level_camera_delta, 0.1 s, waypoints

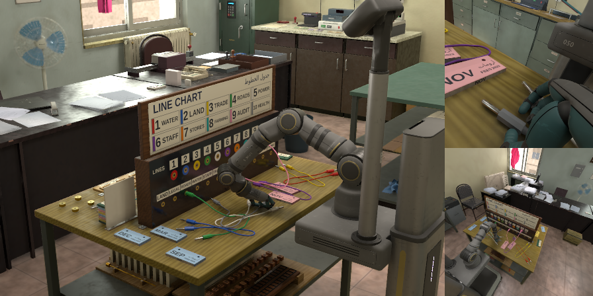R 147 943 2073, 19 87 46, 93 0 -38, 15, tips 14 20 91, 14 59 91, 5 36 62. Base. Camera 942, 0 32 95, 100 1 0

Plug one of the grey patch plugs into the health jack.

R500500500500499500500t499500499i500499500m500500500 B500501500
